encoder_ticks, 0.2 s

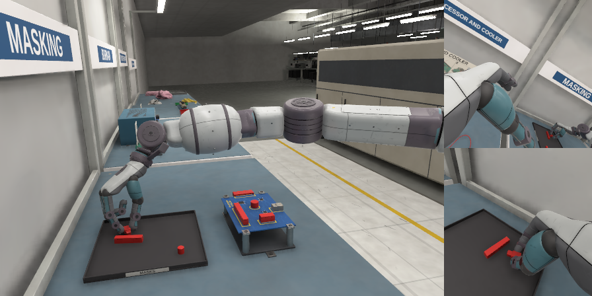R joints -49 125 74 38 131 -56 -23, 925 -666 25, 0 30 -95, 100 0 0, 2, tips 22 41 153, 24 73 154, 9 54 89. L joints 85 18 -7 125 53 -79 71, 713 39 357, 18 -92 -34, -96 -10 -26, 119, tips 21 14 152, 30 -130 154, 6 -130 154. Torso joints 286. Base. Camera 1048 144 434, -44 -86 -26, -88 47 -3
1490,3470,2892,2479,3541,1414,1789,2,22,41,153,24,73,154,9,54,89,3012,2253,1965,3471,2646,1144,2860,119,21,14,152,30,-130,154,6,-130,154,286,0,0,2048

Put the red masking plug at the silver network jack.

1514,3447,2873,2532,3515,1439,1843,0,22,48,151,25,67,152,9,54,86,3012,2253,1965,3471,2647,1143,2861,119,21,13,152,30,-130,154,6,-130,154,285,0,0,2048
